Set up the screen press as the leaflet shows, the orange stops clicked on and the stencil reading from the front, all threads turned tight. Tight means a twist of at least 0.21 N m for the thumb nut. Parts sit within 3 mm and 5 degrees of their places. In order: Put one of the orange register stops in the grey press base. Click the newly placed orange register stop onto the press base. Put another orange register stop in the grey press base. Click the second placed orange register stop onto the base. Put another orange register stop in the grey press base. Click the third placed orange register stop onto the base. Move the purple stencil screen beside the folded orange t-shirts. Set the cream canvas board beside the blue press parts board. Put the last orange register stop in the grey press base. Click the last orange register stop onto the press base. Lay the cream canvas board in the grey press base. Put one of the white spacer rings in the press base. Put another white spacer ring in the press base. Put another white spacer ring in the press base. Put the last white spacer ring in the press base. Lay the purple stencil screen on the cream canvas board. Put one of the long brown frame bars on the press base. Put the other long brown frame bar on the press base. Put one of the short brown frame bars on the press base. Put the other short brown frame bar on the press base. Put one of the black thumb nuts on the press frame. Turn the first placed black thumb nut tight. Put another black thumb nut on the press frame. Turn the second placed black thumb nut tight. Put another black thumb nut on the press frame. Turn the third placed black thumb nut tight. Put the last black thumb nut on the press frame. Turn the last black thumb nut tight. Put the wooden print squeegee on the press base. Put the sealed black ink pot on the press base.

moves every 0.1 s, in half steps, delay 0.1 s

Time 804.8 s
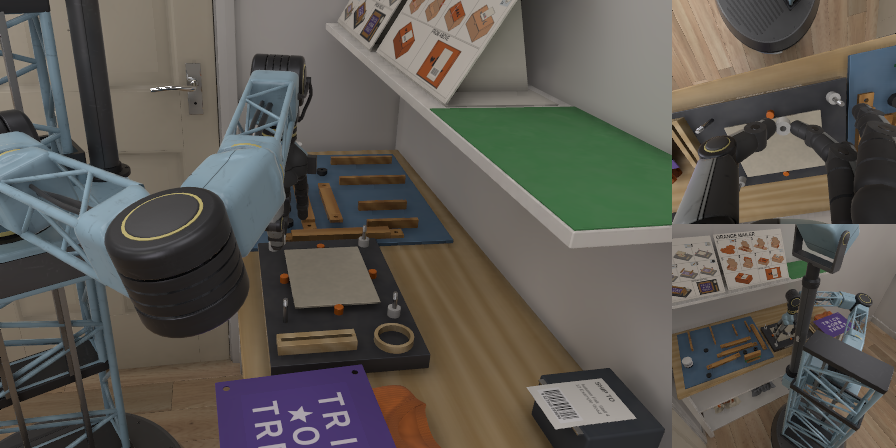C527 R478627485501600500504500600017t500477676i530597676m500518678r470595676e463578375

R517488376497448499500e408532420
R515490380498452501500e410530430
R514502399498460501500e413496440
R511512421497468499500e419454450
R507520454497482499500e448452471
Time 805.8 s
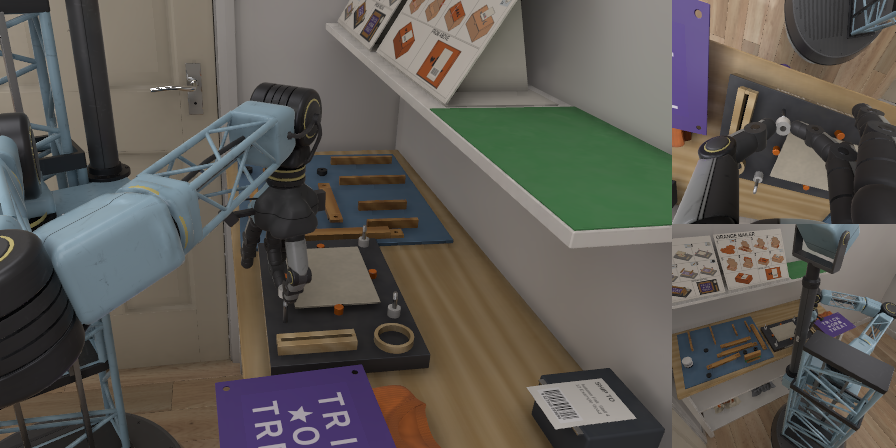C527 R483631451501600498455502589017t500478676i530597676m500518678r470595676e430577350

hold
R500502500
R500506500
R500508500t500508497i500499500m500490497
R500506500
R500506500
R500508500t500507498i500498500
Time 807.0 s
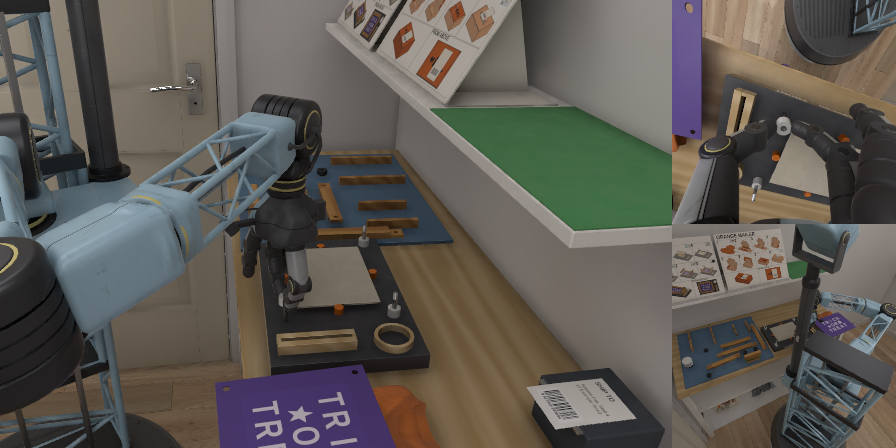C527 R483635451501600498456502590017t500478675i530594676m500519678r470595676e430579349

R500510500e498512497
R500510500e498514497
R500496500e500494500
hold
hold
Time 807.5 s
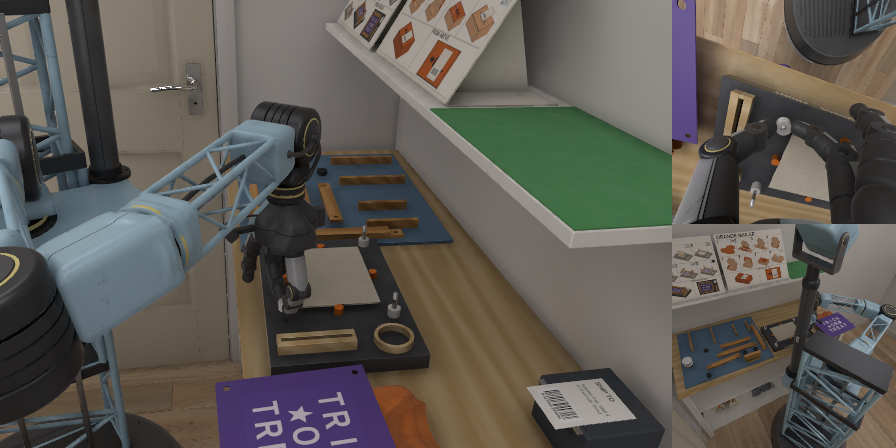C527 R483637451501600499455502590017t500478675i530594676m500519678r470595676e430580349

hold
hold
R500500500
hold
R503502501
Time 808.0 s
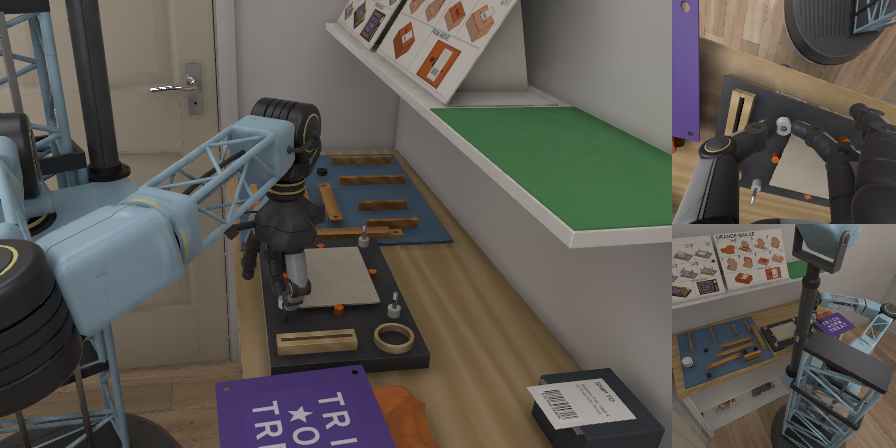C527 R483636451501600498455502590017t500478675i530594676m500519678r470595676e430579349

hold
hold
R499500498
hold
R499500498
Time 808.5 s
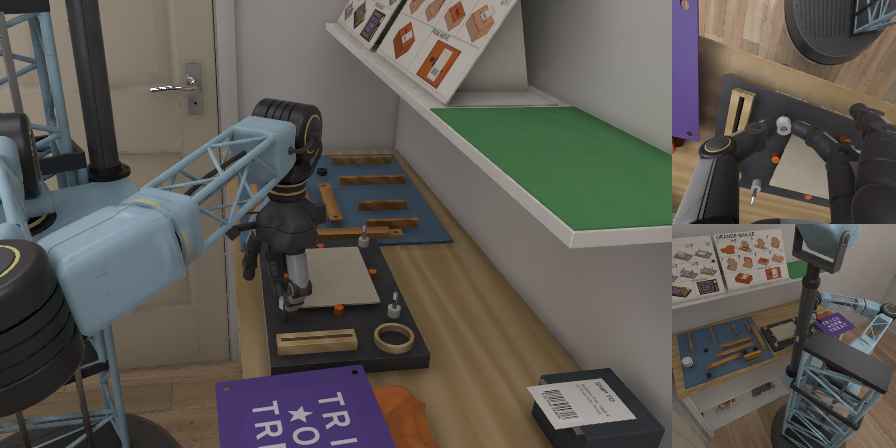C527 R483636451501600498455502590017t500479675i530594676m500519678r470595676e430580349

R497500499
hold
hold
hold
R499498503
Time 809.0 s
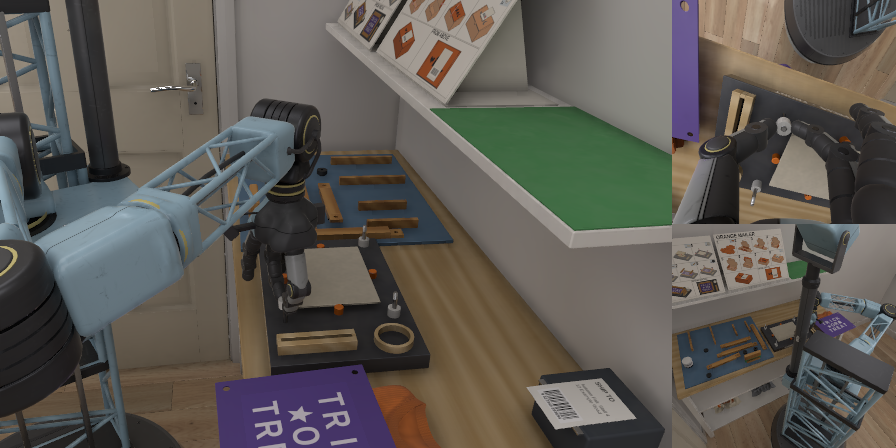C527 R483636451501600498455502590017t500479675i530594676m500519678r470595676e430580349

R501498502
hold
hold
R502500499
hold
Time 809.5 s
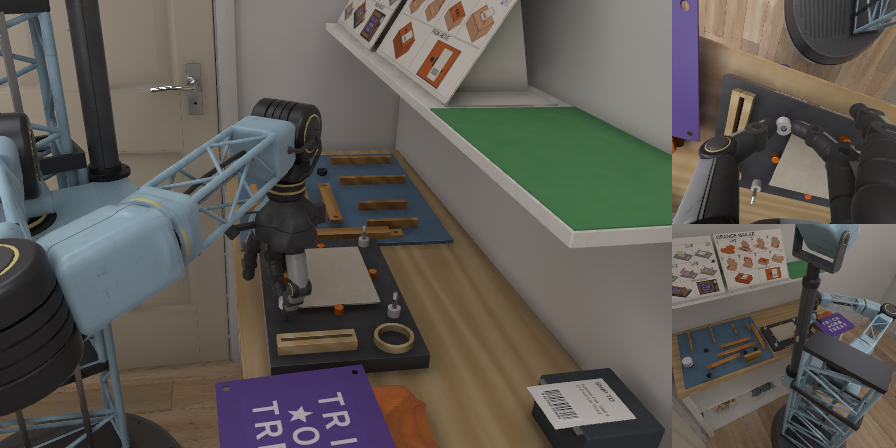C527 R483636451501600498456502590017t500478676i530594676m500519678r470595676e430579349

R500500500
R497502499
R497504499
R500508500
R500510500
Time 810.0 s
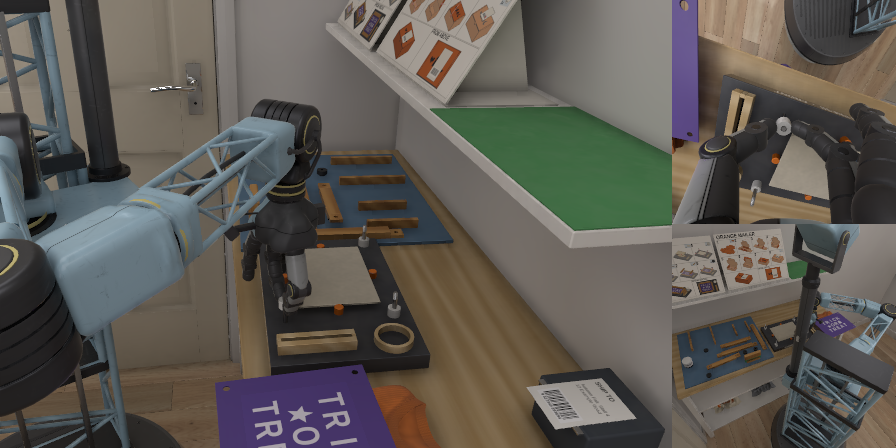C527 R483637451501600498455502590017t500479676i530594676m500519678r470595676e430579349

R500510500
R500510500t500506498m500488496
R500510500
R500510500
R500510500
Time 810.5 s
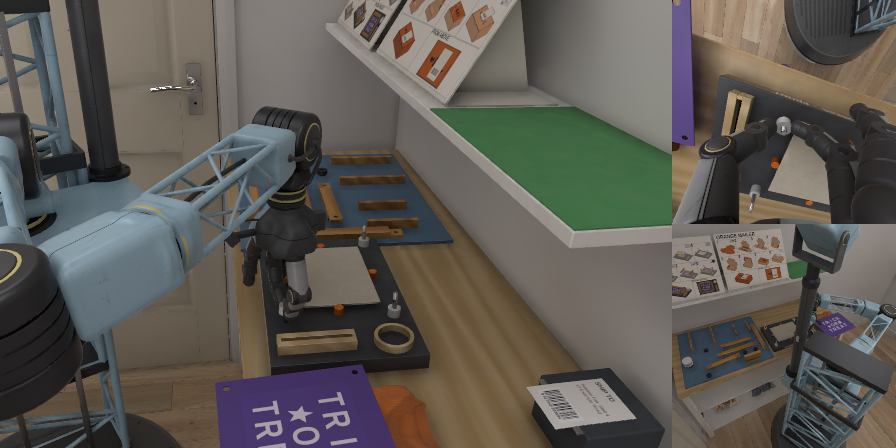C527 R483639451501600498455502590017t500478676i530594676m500519678r470595676e430580349

R500510500e498514497
R500510500
R500510500
R500510500
R500510500
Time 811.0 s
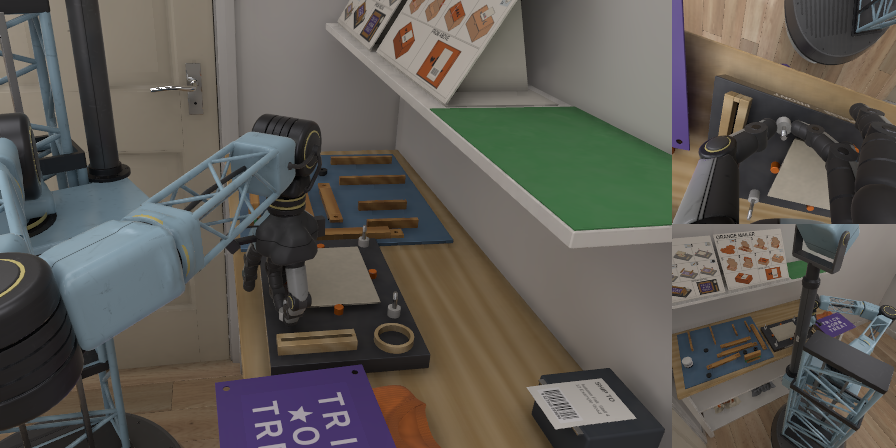C527 R483642451501600498455502590017t500478676i530594676m500519678r470595676e430583349

R500508500
hold
hold
hold
Rt500504499m500493498
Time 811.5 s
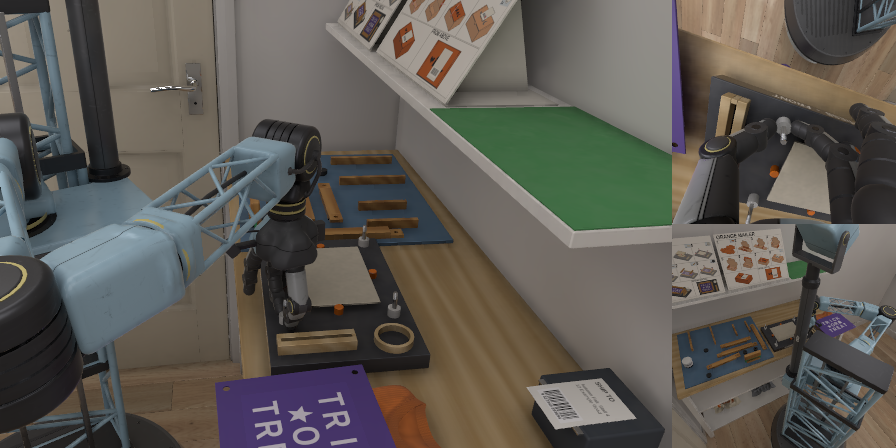C527 R483644451501600498455502590017t500478676i530594676m500519678r470595676e430583349

Rt500501500m500499500
Rt500499500m500501500
hold
Rt500499500m500501500
Rt500499500
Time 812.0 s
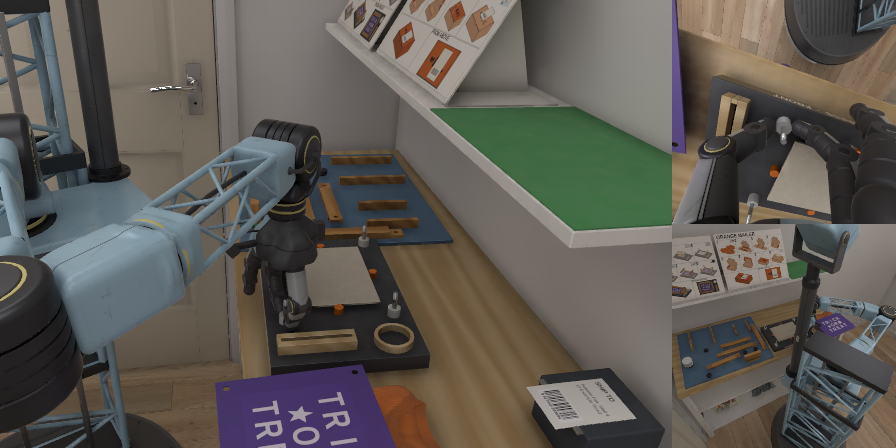C527 R483644451501600498455502590020t500477676i530594676m500520679r470595676e430583349

Rt500495500i500502499m500504500r500502499
Rt500494500i500514493m500506499r500515492
Rt500496500i500517491r500519489
Rt500499500i500521488m500502499r500519488
Ri500515490r500516489
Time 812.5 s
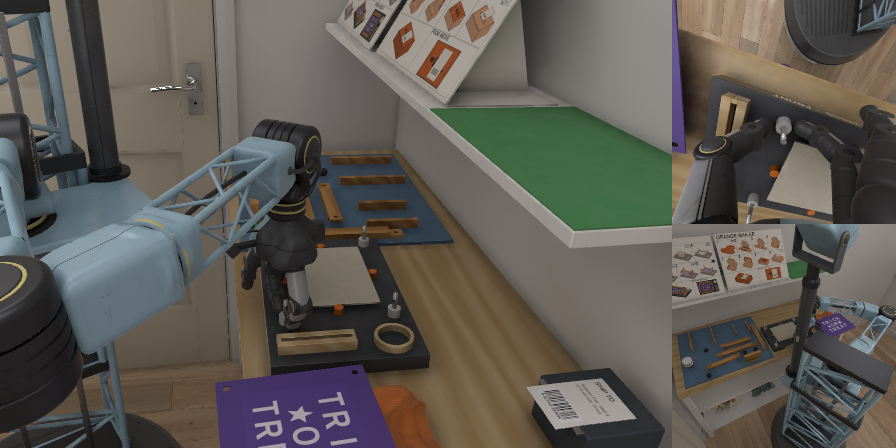C527 R483644451501600498455502590030t500472676i530607669m500526678r470609669e430583349

Ri500512491r500512491
Ri500508493r500508494
Rr500503497
Ri500503497
R500498500
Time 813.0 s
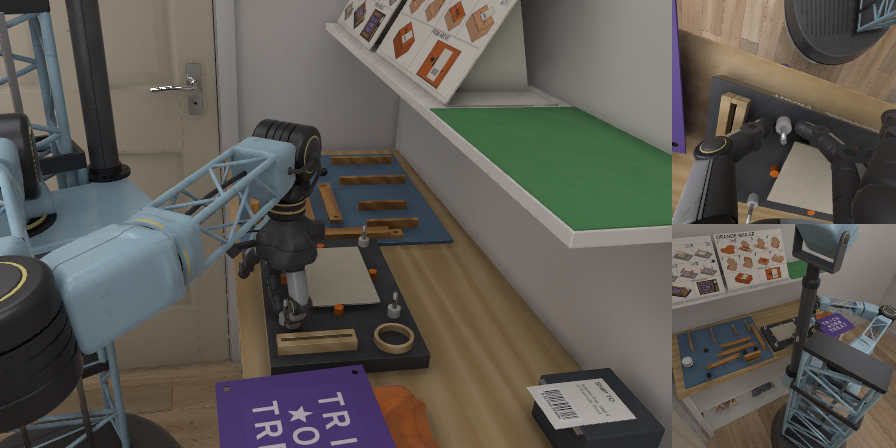C527 R483644451501600498455502590029t500473676i530623658m500525678r470623658e430583349

R500492500i500501499
R500482500r500501499
R500474500e499490498
R500472500e499490498
R500480500e499490498
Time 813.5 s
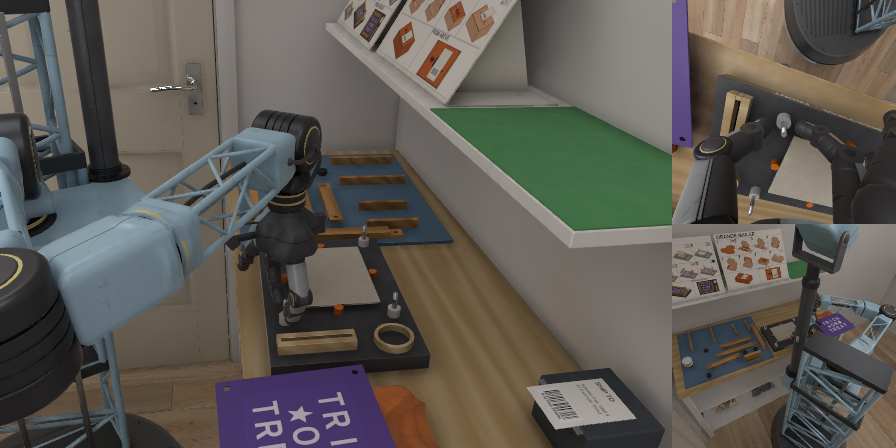C527 R483640451501600499455502590029t500473676i530624657m500525678r470625657e430581349

R498488501e499492498
hold
hold
hold
Rt500498501i500500501m500501501r500499501
Rt500485505i500493506m500514504r500493506
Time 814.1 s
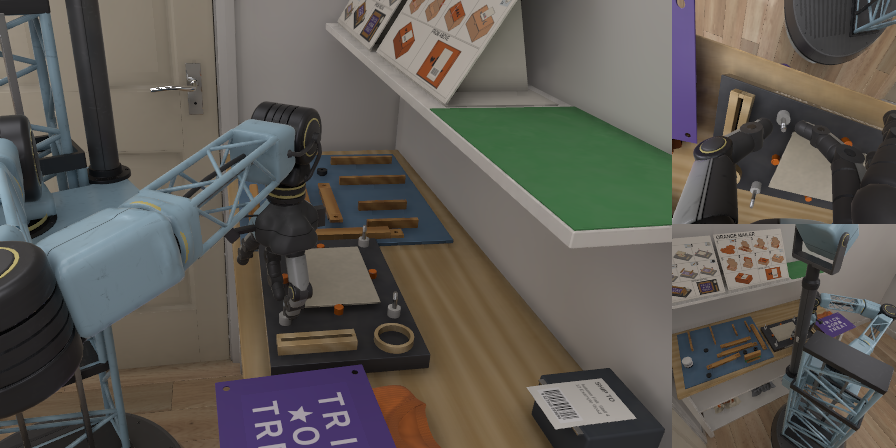C527 R483637451501600499455502590029t500473676i530624657m500526678r470625657e430580349

Rt500462506i500481514m500531505r500481514
Rt500447502i500472518m500553502r500472518
Rt500450497i500473516m500552497r500473516
Rr500482509
Rt500481495m500517495
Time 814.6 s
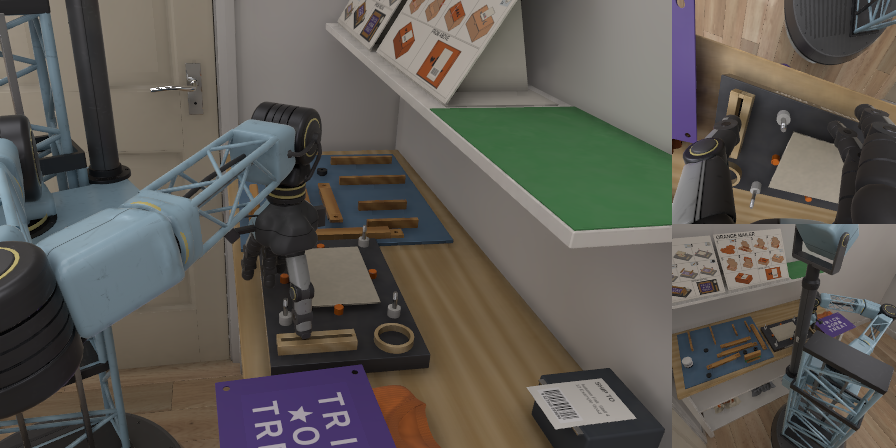C527 R483637451501600499455502590136t500421681i530597676m500581682r470596676e430580349

Rt500489496
Rm500502499
R501496497500502500500t500500499i500496500m500498500r500497501
R502486492501506497500t500505499i500493500m500494500r500493500
R499480479503514493500t500509499i500491499m500491499r500490500
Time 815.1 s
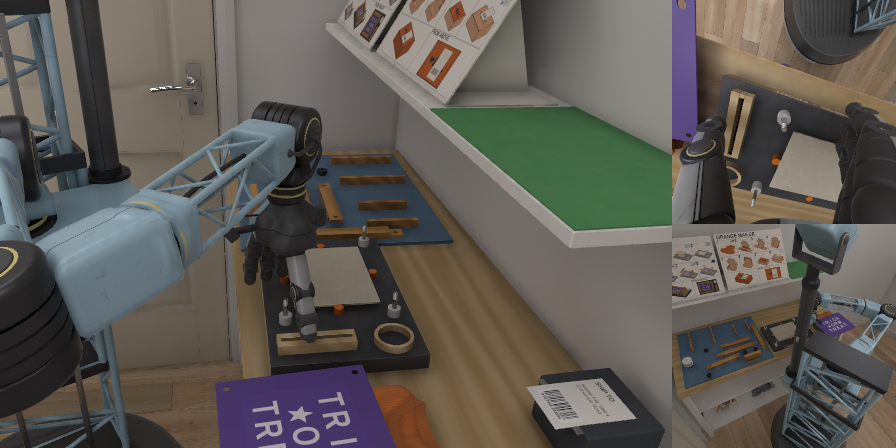C527 R484637451501600499457502590152t500409677i530589679m500589678r470590678e430580349

R500482461506526487500t500510499i500490499m500490499r500489499e438506470
R502486441508538482500t500510500i500490500m500490500r500490500e414518461
R502488425511548475500t500509500i500490500m500490500r500490500e385526455
R500490418514554473500t500507500i500489500m500489500r500490500e370538457
R497492416517554474500t500506499i500489500m500488500r500489500
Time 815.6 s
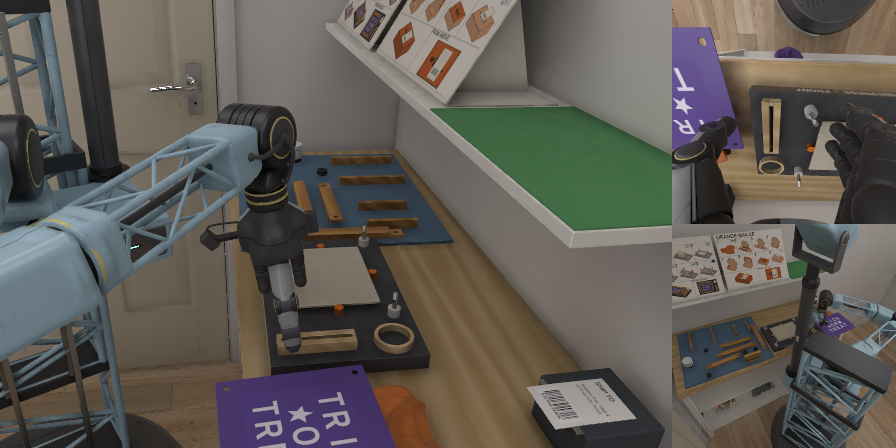C527 R485633436518598503488499599126t500423676i530573678m500573678r470573678e411582341

R497494416520552474500t500506499i500488500m500488500r500488500e361564473
R494492415524552474500t500507499i500489500m500489500r500488500e353578483
R490494413527552475500t500508500i500488500m500489500r500488500e354586496
R488494414528550476500t500509500i500488500m500488500r500488500e358590508
R485494416531546477500t500510500i500488500m500488500r500488500e364596522
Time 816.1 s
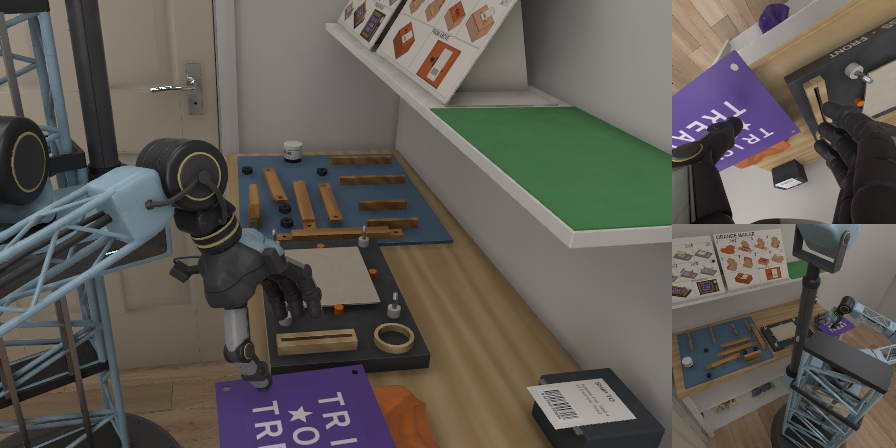C527 R484631414543590510533475591100t500432676i530556678m500556678r470556678e373600335

R481494418532544479500t500510500i500488500m500488500r500488500e370588531
R479496422530540480500t500510500i500488500m500488500r500488500e372552534
R478496427531536482500t500510500i500488500m500488500r500488500e374532538
R473496428532534483500t500510500i500488500m500488500r500488500e376520541
R472496426534534482500t500511500i500488500m500488500r500488500e384524548
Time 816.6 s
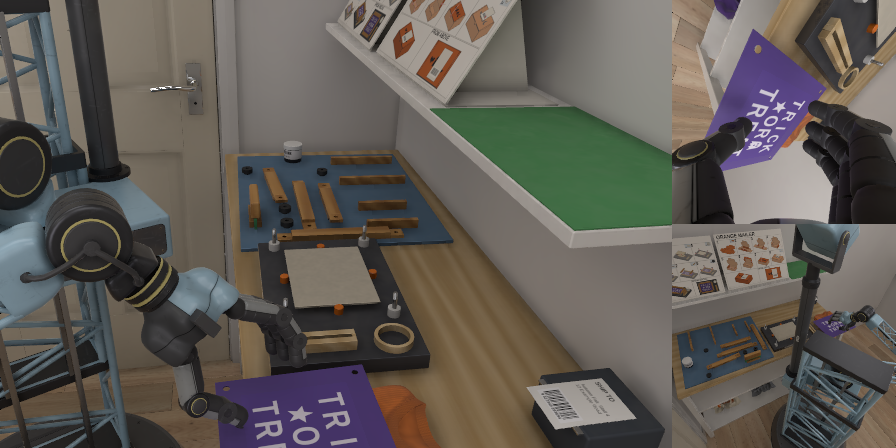C527 R479629392563577515556443561069t500446676i530538678m500538678r470538678e338618342

R469498425536534483500t500512500i500488500m500488500r500488500e387520553
R462502425539532484500t500512500i500495500m500495500r500495500e390522561
R460512428536528483500t500512500i500495500m500495500r500495500e401518564
R465530444528520488500t500512500i500497500m500497500r500497500e418512554
R473542462516512493500t500512500e440498540
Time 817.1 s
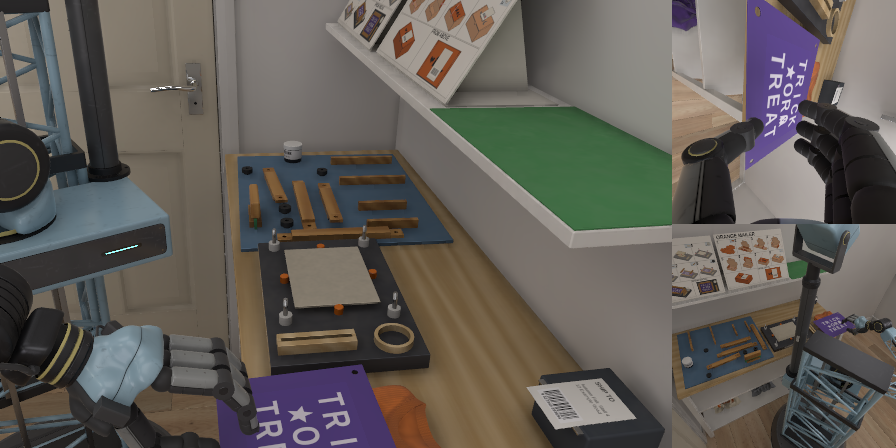C527 R470630373577561518557421520042t500461676i530526678m500526678r470526678e308623356

R484538481508506498500t500501500m500499500r500499500e463500524
R490528494t500503499i500497499m500497499r500497499e485506514
R498518501t500502500i500499500m500499500r500499500e496508505
R498510501t500505500r500500501e497500502
R498504501500500500500i500501500r500501500
